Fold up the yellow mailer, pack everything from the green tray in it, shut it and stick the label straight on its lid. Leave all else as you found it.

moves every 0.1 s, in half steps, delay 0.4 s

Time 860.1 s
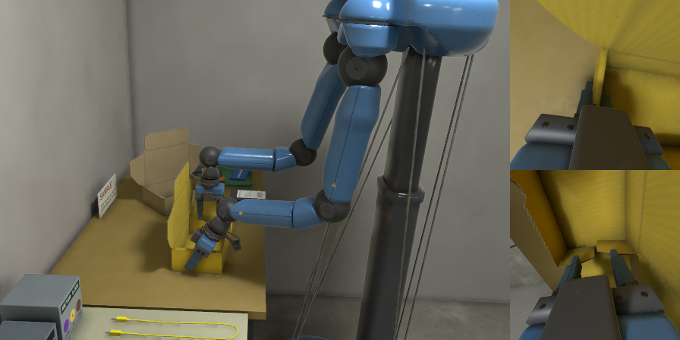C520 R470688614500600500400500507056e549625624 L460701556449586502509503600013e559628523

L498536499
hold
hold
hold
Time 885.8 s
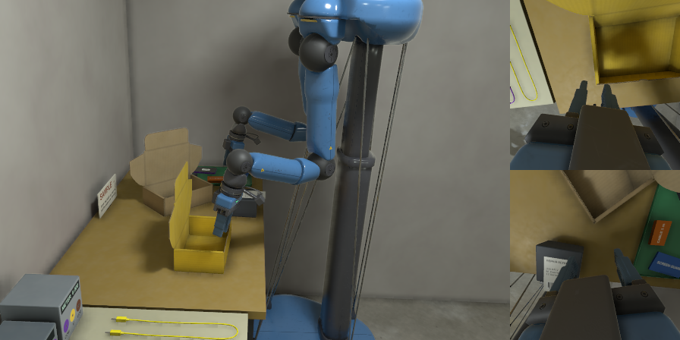C520 R483668694480598502467491594070e573626701 L484669555478597500533508594029e562627598

R499540502e500542500 L499540502e500542500
R500540500e500542500 L500540500e500542500
R500532500e500536500 L500530500e500536500
Re500520500 L500514500e500520500
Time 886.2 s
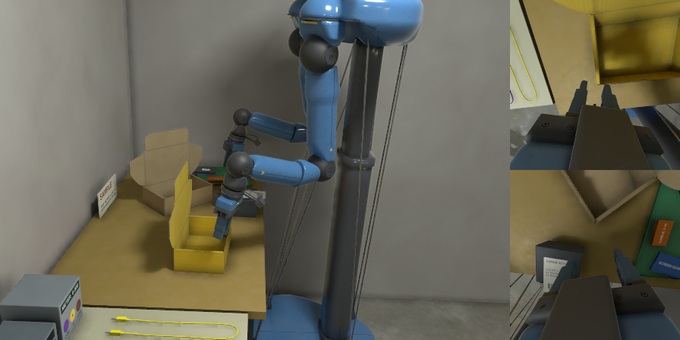C520 R483671694479598502467491594070e573627701 L484672554478597500533508594029e562628598

R500502500
hold
hold
hold
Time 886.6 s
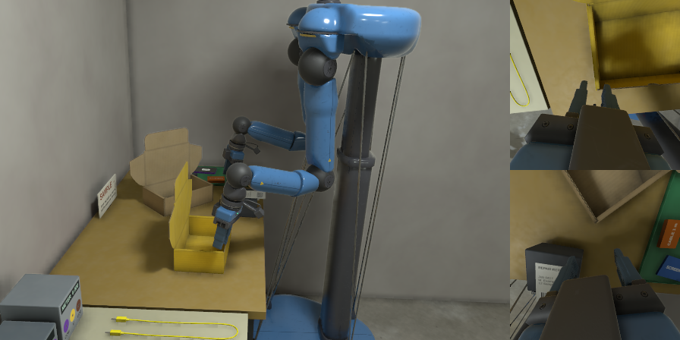C520 R483679694480598502467491594070e573635701 L484680555478597500533508594029e562637598

R506500539501482496503 L489496462
R510498580503464492506 L477492423
R512498594503458492500 L471488409
R512498594503458492509 L473490415
R511500596505458494500 L484492451
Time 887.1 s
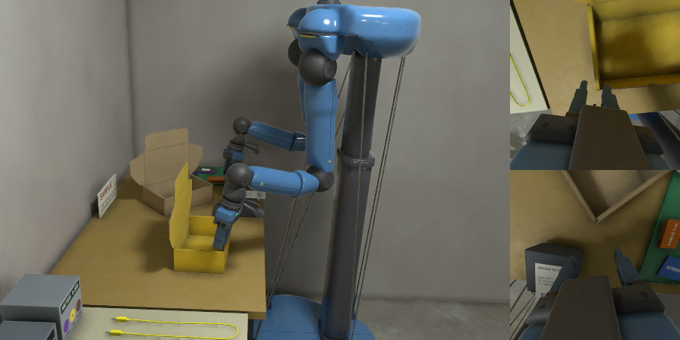C520 R483679694479598502467491594070e573636701 L484680555478597500533508594029e562638598

R513498597506458492504 L495496486
R514498598504458491500
R513498600504458491500
R512498598506458492500
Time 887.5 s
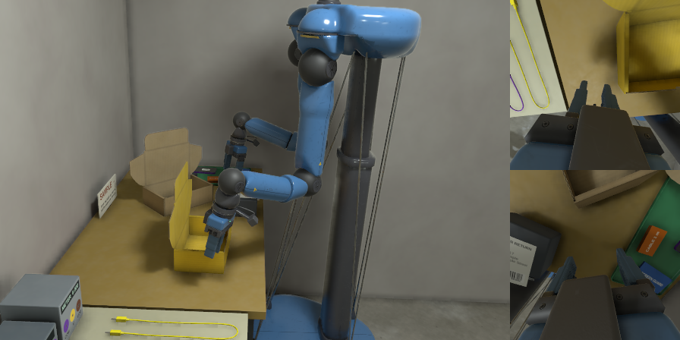C520 R485679713485599499440492580079e570637694 L478678537478597500533507594029e549639589

R513498597506458492506
R513498597506458492500
R511502596506458492500
R509522582503466492500
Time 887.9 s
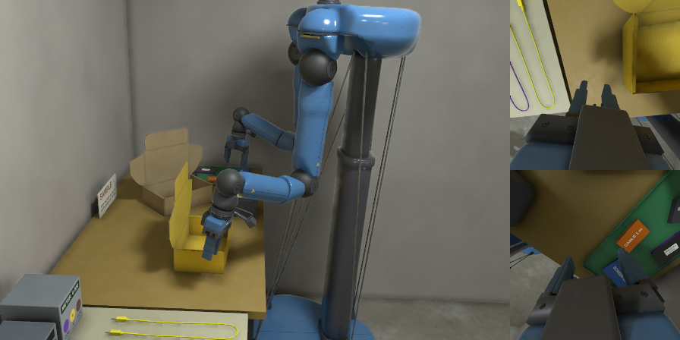C520 R488678734491600497418494556083e559638694 L478677535478597500533508594029e548639588

R507540560502474494500
R505528534502486497500
R502508511503496500500
hold
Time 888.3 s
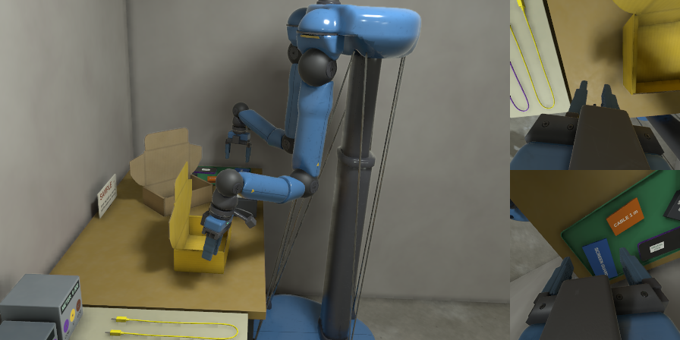C520 R490678755497600499404498527089e548639702 L478677535478597500533508594029e548639588

hold
hold
hold
hold
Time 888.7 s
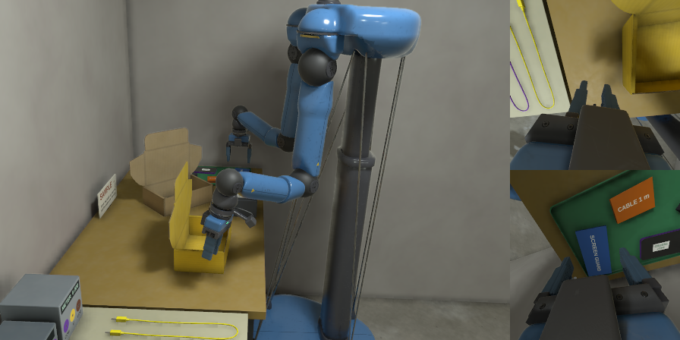C520 R491684764500600500401500515089e545638706 L478677535478597500533508594029e548639588

L502500501
hold
hold
hold
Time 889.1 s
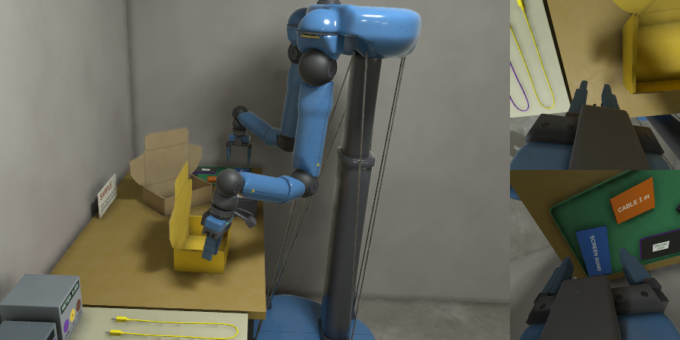C520 R491684764500600500401500515089e545638705 L478677535478597500533508594029e548639588

R501540498
R502580497
R502580497
R501560498
R500540500
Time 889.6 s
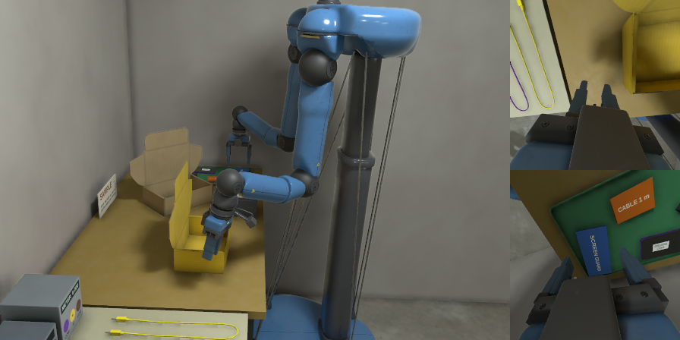C520 R491684764500600500401500515089e545638705 L478677535478597500533508594029e548639588

R500524500500500500497
R500512500
R500506500
hold
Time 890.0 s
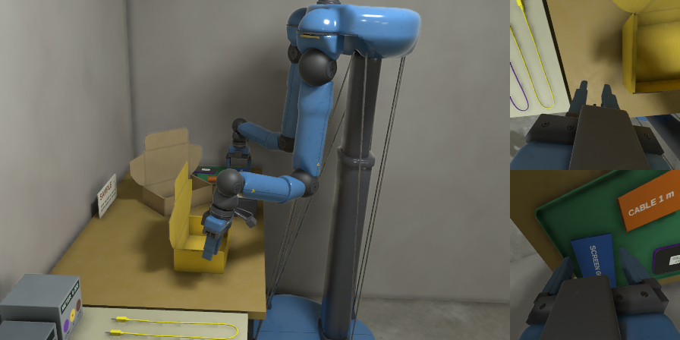C520 R492700763500600500401500515089e546638704 L478677535478597500533508594029e548639588

R500500500500500500497
hold
R500498500500500500497
hold
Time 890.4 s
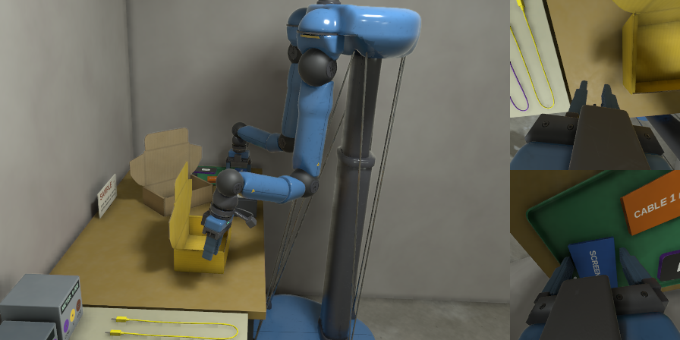C520 R492704763500600500401500515086e546638704 L478677535478597500533508594029e548639588

R500500500500500500497
R500500500
R500500500500500500497
hold
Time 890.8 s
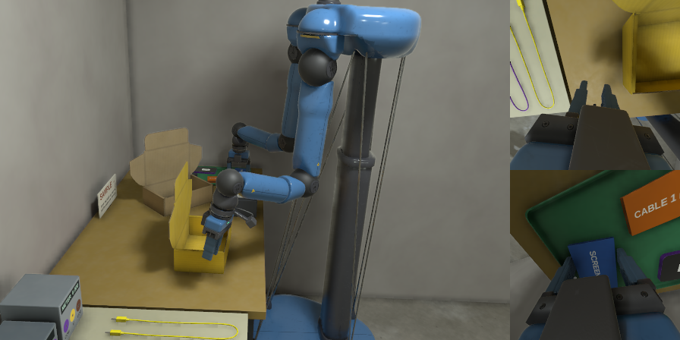C520 R492704763500600500401500515080e546638704 L478677535478597500533508594029e548639588

hold
R500454500
R500408497500500500497
R497398480
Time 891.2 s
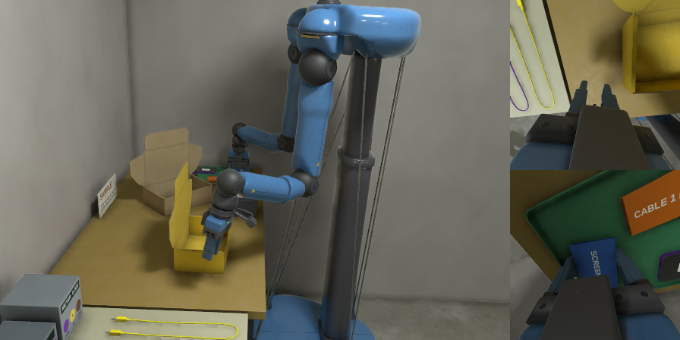C520 R492704763500600500401500515075e546638704 L478677535478597500533508594029e548639588

R495412459500498500500
R491444428
R489474404
R489490394498498499500
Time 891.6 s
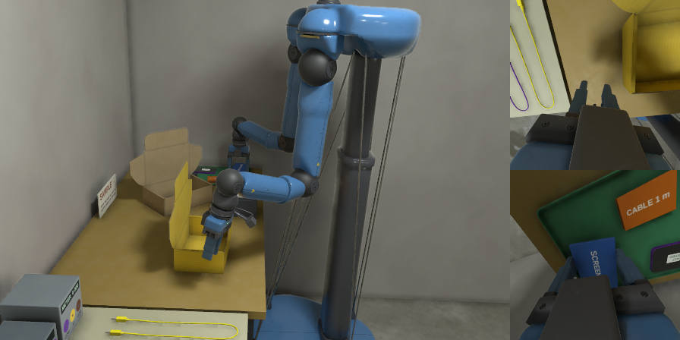C520 R492694763500600500401500515075e546638704 L478677535478597500533508594029e548639588

R488496392
R488498392500498500500
R487498393500496500500 L500498500
R487496393
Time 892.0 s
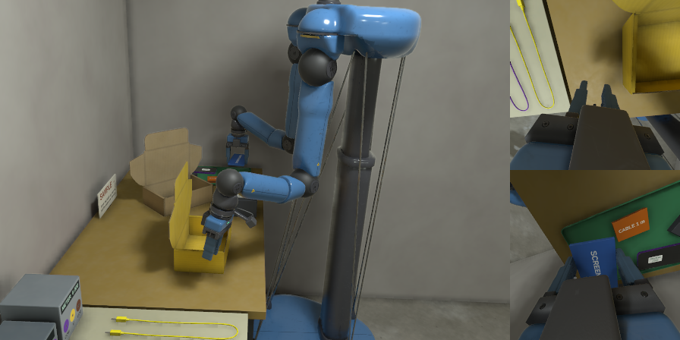C520 R490681749500600501401500515074e551639699 L478677535478597500533508594029e548639588

R488496392497498500500
R488498392497498500500
R487498393
R487498393497498500500
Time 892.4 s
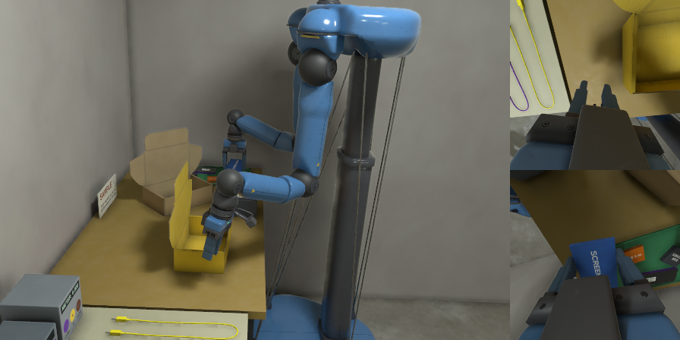C520 R487680725500600501401500512074e560638695 L478677535478597500533508594029e548639588

R487498393
R487496393498498499500
R487496390500496500500
R487498390
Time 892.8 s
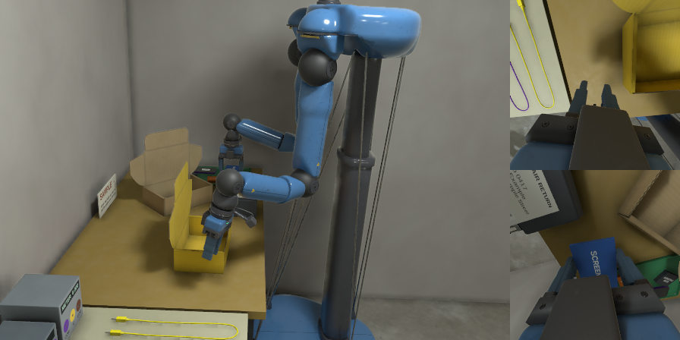C520 R484680702500600501401500511074e562638698 L478677535478597500533508594029e548639588

R486498392
R487496393498498499500
R487496393
R487498393497498500500
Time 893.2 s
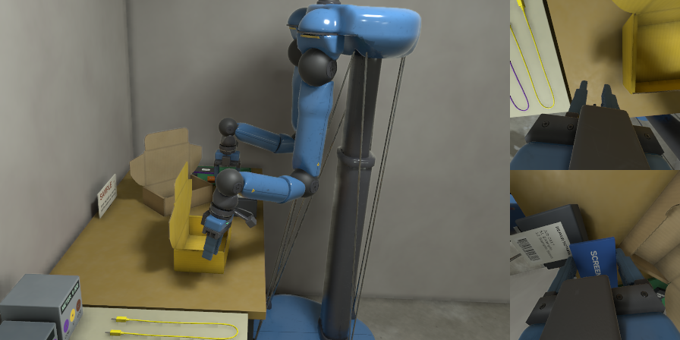C520 R482679678500600501400500509074e556639700 L478677535478597500533508594029e548639588

R487498393497498500500
R487500390
R487500390500498500500
R487500393
